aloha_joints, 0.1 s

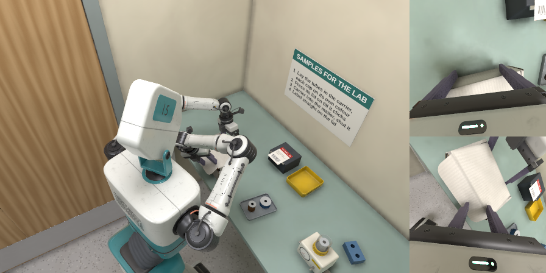R joints 115 -13 -108 99 -95 80 74, 409 88 96, 49 -11 -86, 50 -78 39, 52. L joints 96 21 -109 59 -63 69 17, 600 105 42, 1 -27 -96, -26 -93 26, 128. Torso joints 316. Base. Camera -240 -553 1196, 49 50 -71, 72 -70 0
[1.678, 0.359, -1.910, 1.026, -1.093, 1.201, 0.294, 1.00, 2.005, -0.221, -1.886, 1.726, -1.655, 1.397, 1.293, 0.41, 0.316, 0.000, 0.000, 0.000]

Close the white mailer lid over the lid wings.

[1.678, 0.359, -1.910, 1.026, -1.093, 1.200, 0.293, 1.00, 2.033, -0.203, -1.847, 1.792, -1.669, 1.378, 1.232, 0.29, 0.317, 0.000, 0.000, 0.000]
